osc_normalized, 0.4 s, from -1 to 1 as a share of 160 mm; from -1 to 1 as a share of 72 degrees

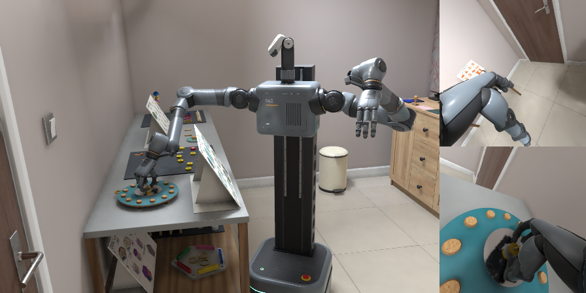R 541 -514 37, -1 -1 -100, 96 -26 0, 19, tips 16 22 107, 26 69 109, 6 44 65, -13 42 58. L 476 374 350, 0 0 -100, -100 0 0, 96, tips 17 13 122, 29 -106 123, 6 -107 125, -18 -107 121. Base. Camera 1896 460 736, -87 -39 -30, -39 92 -5

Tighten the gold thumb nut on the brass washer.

[0.001, -0.004, -0.002, -0.004, 0.001, 0.335, 0.62, 0.000, 0.000, 0.000, 0.000, 0.000, 0.000, 0.000, 0.000, 0.033, 0.001, -0.006, 0.028, 0.000, 0.000, 0.000, 0.000, 0.000, 0.000, -1.00, 0.000, 0.000, 0.000, 0.000, 0.000, 0.000, 0.000, 0.000, 0.000, 0.000, 0.000, 0.000, 0.000, 0.000, 0.000]
